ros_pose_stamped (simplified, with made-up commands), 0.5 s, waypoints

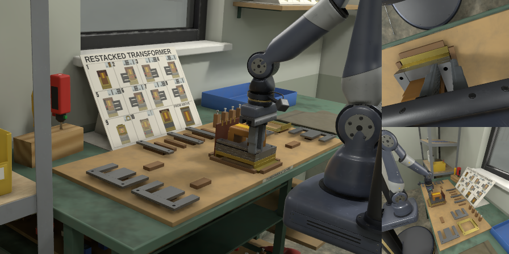R 310 66 957, -1 0 -100, 0 100 0, 21. Base. Camera -356 1169 1375, 60 -75 -28, -77 -64 6
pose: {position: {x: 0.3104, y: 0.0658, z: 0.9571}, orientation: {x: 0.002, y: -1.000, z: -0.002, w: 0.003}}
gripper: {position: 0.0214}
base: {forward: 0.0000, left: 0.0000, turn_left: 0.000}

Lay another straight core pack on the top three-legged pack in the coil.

pose: {position: {x: 0.3128, y: 0.0647, z: 0.9536}, orientation: {x: 0.002, y: -1.000, z: -0.001, w: 0.002}}
gripper: {position: 0.0000}
